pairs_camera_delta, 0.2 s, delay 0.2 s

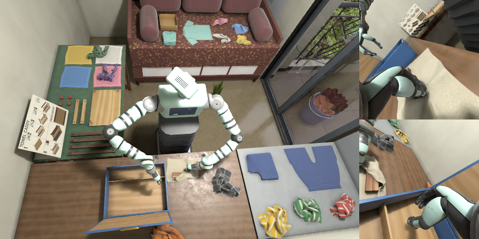R -157 410 1379, -10 45 89, 58 75 -32, 31, tips 12 18 105, 17 61 106, 4 61 106. L 74 390 1575, -18 46 87, 97 -4 22, 0, tips 12 -37 105, 18 -44 106, 3 -39 106. Base. Camera 1580, 9 -45 -89

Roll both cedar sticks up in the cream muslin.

R: position x=+0 y=+0 z=+0 grip=+1 thumb thumb_x=+0 thumb_y=+0 thumb_z=+0 index index_x=+0 index_y=+0 index_z=+0 middle middle_x=-1 middle_y=+0 middle_z=+0 | L: position x=+8 y=-6 z=-14 thumb thumb_x=+2 thumb_y=-20 thumb_z=-7 index index_x=-1 index_y=+14 index_z=-6 middle middle_x=+1 middle_y=+6 middle_z=-3 | base forward=+0 left=+0 turn_left=+0.0
